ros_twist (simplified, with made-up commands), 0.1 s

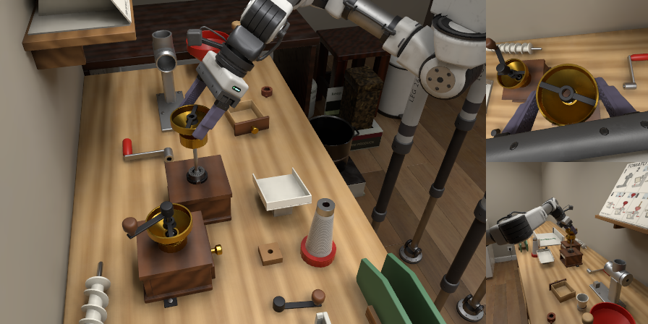R 816 -96 234, 64 -5 -77, -8 -100 0, 81. Camera 1043 549 714, -35 -67 -66, -89 46 0

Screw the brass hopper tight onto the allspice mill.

twist: {linear: {x: -0.001, y: 0.000, z: -0.023}, angular: {x: 0.00, y: 0.00, z: 0.00}}
gripper: {position: 0.071}
